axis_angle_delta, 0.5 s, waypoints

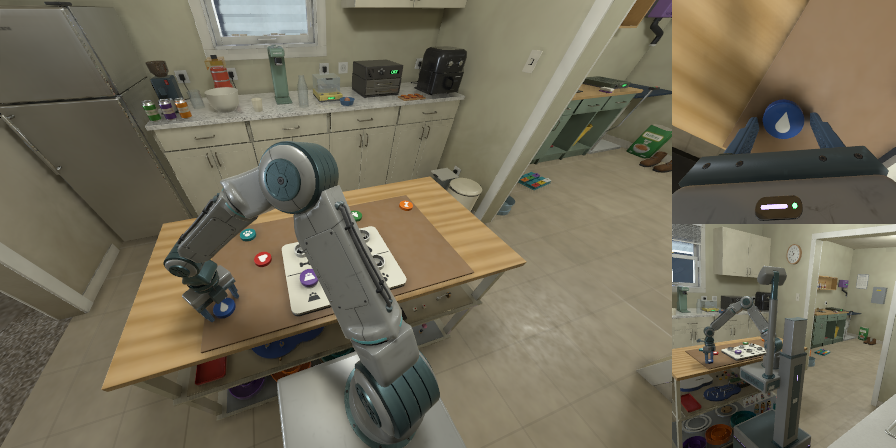R 397 344 29, -1 -1 -100, 63 -78 0, 74. Base. Camera 2 125 651, 69 -22 -69, -30 -95 0

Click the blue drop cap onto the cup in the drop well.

position: 0.0 0.0 -0.5; rotation: 0.48 -0.87 0.10 0.1; gripper: 4.9
base: 0.0 0.0 0.0
